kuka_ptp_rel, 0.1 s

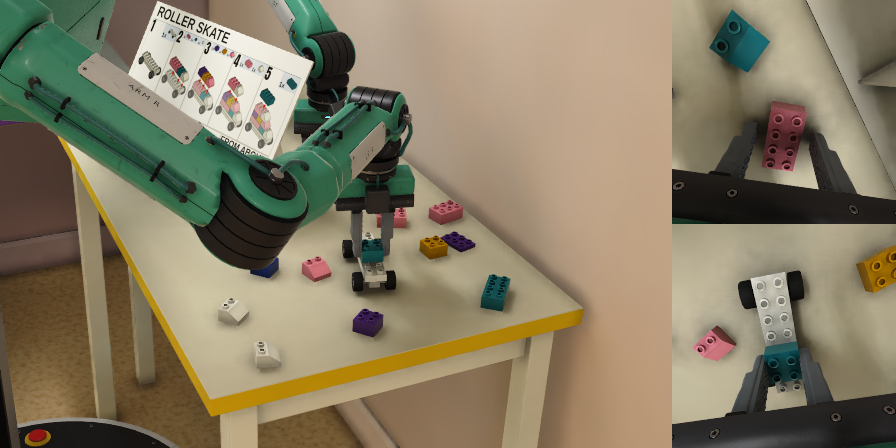R joints 59 10 -83 86 58 -87 -28, 527 56 54, 1 1 -100, 97 23 2, 30. L joints 68 71 -108 113 -114 59 -33, 423 396 18, 0 1 -100, -99 -12 0, 54. Torso joints 688. Base. Camera 585 -1294 799, -7 88 -47, 100 10 3

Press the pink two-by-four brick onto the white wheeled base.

R: PTP_REL {A1 0.00, A2 -0.02, A3 -0.02, A4 -0.31, A5 0.08, A6 0.11, A7 -0.40}
R: GRIP(20.2)
L: PTP_REL {A1 0.01, A2 -0.04, A3 0.01, A4 -0.07, A5 0.07, A6 0.02, A7 -0.05}
